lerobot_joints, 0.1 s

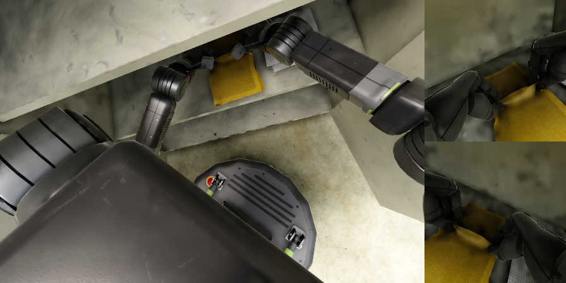R joints 86 -10 -92 62 48 -30 41, 528 291 445, -15 34 -93, 66 74 16, 4, tips 14 33 126, 18 52 126, 4 53 125, -13 48 122, -28 49 109. L joints -1 14 17 129 4 -54 47, 454 363 446, 34 -15 -93, -73 -66 -16, 3, tips 16 -33 125, 22 -51 126, 3 -52 126, -12 -46 120, -27 -49 109. Torso joints 20. Camera 268 42 1001, -7 30 -95, 53 -80 -29
{"right_j1.pos": 85.9, "right_j2.pos": -10.3, "right_j3.pos": -92.5, "right_j4.pos": 62.3, "right_j5.pos": 47.9, "right_j6.pos": -29.6, "right_j7.pos": 40.8, "right_grip.pos": 4, "right_thumb_x.pos": 14.0, "right_thumb_y.pos": 33.2, "right_thumb_z.pos": 125.5, "right_index_x.pos": 17.9, "right_index_y.pos": 51.6, "right_index_z.pos": 125.6, "right_middle_x.pos": 3.5, "right_middle_y.pos": 53.1, "right_middle_z.pos": 125.4, "right_ring_x.pos": -12.6, "right_ring_y.pos": 47.5, "right_ring_z.pos": 122.1, "right_little_x.pos": -27.9, "right_little_y.pos": 48.8, "right_little_z.pos": 108.7, "left_j1.pos": -1.4, "left_j2.pos": 13.6, "left_j3.pos": 16.5, "left_j4.pos": 129.1, "left_j5.pos": 3.7, "left_j6.pos": -54.1, "left_j7.pos": 47.0, "left_grip.pos": 3, "left_thumb_x.pos": 15.5, "left_thumb_y.pos": -33.1, "left_thumb_z.pos": 125.1, "left_index_x.pos": 22.0, "left_index_y.pos": -51.1, "left_index_z.pos": 125.9, "left_middle_x.pos": 3.1, "left_middle_y.pos": -51.5, "left_middle_z.pos": 126.4, "left_ring_x.pos": -11.8, "left_ring_y.pos": -45.9, "left_ring_z.pos": 120.5, "left_little_x.pos": -27.3, "left_little_y.pos": -49.1, "left_little_z.pos": 109.3, "t1.pos": 19.9}

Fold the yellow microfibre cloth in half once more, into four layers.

{"right_j1.pos": 84.7, "right_j2.pos": -8.2, "right_j3.pos": -90.3, "right_j4.pos": 66.6, "right_j5.pos": 41.7, "right_j6.pos": -29.1, "right_j7.pos": 43.8, "right_grip.pos": 0, "right_thumb_x.pos": 18.8, "right_thumb_y.pos": 68.7, "right_thumb_z.pos": 110.5, "right_index_x.pos": 19.6, "right_index_y.pos": 34.2, "right_index_z.pos": 118.4, "right_middle_x.pos": 4.4, "right_middle_y.pos": 45.3, "right_middle_z.pos": 121.7, "right_ring_x.pos": -12.2, "right_ring_y.pos": 46.4, "right_ring_z.pos": 121.4, "right_little_x.pos": -27.8, "right_little_y.pos": 48.7, "right_little_z.pos": 108.7, "left_j1.pos": -2.5, "left_j2.pos": 12.2, "left_j3.pos": 16.7, "left_j4.pos": 131.2, "left_j5.pos": 0.9, "left_j6.pos": -52.0, "left_j7.pos": 46.8, "left_grip.pos": 0, "left_thumb_x.pos": 18.1, "left_thumb_y.pos": -65.2, "left_thumb_z.pos": 111.8, "left_index_x.pos": 19.0, "left_index_y.pos": -32.0, "left_index_z.pos": 117.2, "left_middle_x.pos": 4.7, "left_middle_y.pos": -40.1, "left_middle_z.pos": 121.0, "left_ring_x.pos": -11.7, "left_ring_y.pos": -45.5, "left_ring_z.pos": 120.2, "left_little_x.pos": -27.6, "left_little_y.pos": -49.3, "left_little_z.pos": 109.3, "t1.pos": 20.1}
